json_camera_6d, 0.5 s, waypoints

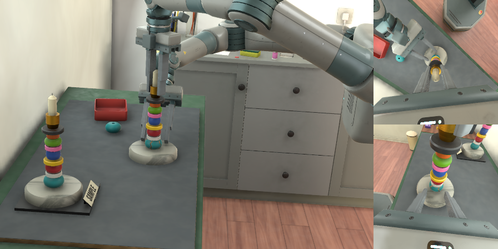R -93 38 1824, -11 90 -42, -99 -9 6, 57. L -85 -99 1733, -6 93 36, 73 28 -62, 31. Camera 743, 6 -93 -36
{"right": {"position": [-0.093, 0.038, 1.824], "rotation": [-0.020, -0.425, -0.905, -0.994, -0.087, 0.063], "gripper": 0.057}, "left": {"position": [-0.085, -0.099, 1.733], "rotation": [0.679, -0.225, 0.699, 0.732, 0.283, -0.620], "gripper": 0.031}}

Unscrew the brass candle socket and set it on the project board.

{"right": {"position": [-0.093, 0.045, 1.827], "rotation": [-0.022, -0.413, -0.910, -0.994, -0.085, 0.062], "gripper": 0.057}, "left": {"position": [-0.087, -0.099, 1.733], "rotation": [-0.448, -0.345, 0.825, 0.892, -0.112, 0.438], "gripper": 0.000}}
